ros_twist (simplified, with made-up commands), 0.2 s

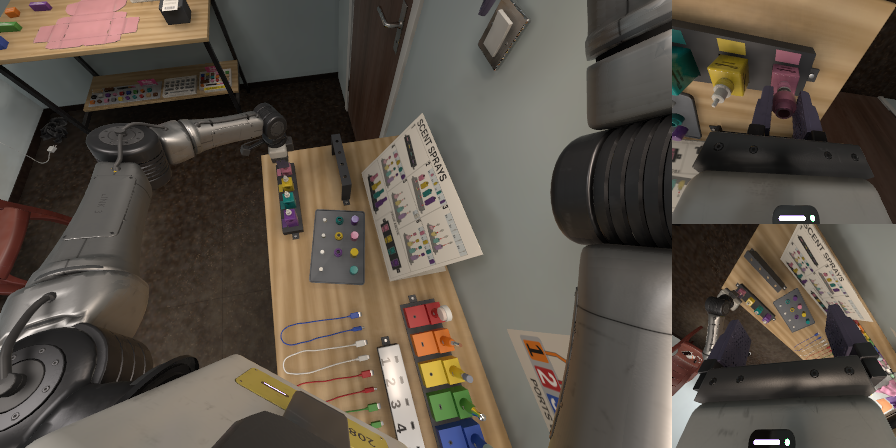R 640 44 591, 22 10 -97, 0 -100 -10, 94. L 589 394 91, -1 0 -100, 83 55 -1, 27. Base. Head 24 69. Camera 211 22 749, 33 15 -93, 40 -91 0

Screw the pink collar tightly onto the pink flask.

right_twist: {linear: {x: 0.000, y: 0.000, z: 0.000}, angular: {x: 0.00, y: 0.00, z: 0.00}}
right_gripper: {position: 0.094}
left_twist: {linear: {x: 0.001, y: -0.005, z: -0.044}, angular: {x: 0.00, y: 0.00, z: 0.00}}
left_gripper: {position: 0.000}
cmd_vel: {linear: {x: 0.000, y: 0.000}, angular: {z: 0.00}}
head: {pan: 0.00, tilt: 0.00}
